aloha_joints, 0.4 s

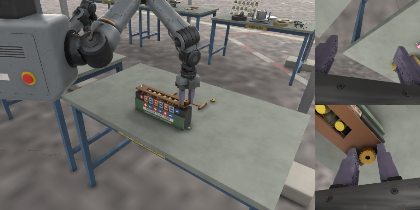R joints 126 17 101 126 52 15 -80, 171 -583 144, 0 0 -100, 42 -91 0, 32. L joints 60 -16 -22 66 3 -109 27, 674 -11 268, 36 2 -93, -6 100 0, 94. Torso joints 364. Base. Camera -724 -546 660, 85 9 -52, 11 -99 1
[1.053, -0.279, -0.380, 1.155, 0.057, -1.899, 0.463, 1.00, 2.201, 0.299, 1.762, 2.201, 0.906, 0.264, -1.397, 0.35, 0.364, 0.000, 0.000, 0.000]

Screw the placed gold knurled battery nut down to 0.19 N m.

[1.052, -0.279, -0.380, 1.155, 0.057, -1.899, 0.463, 1.00, 2.117, 0.290, 1.729, 2.194, 1.008, 0.238, -2.209, 0.35, 0.365, 0.000, 0.000, 0.000]
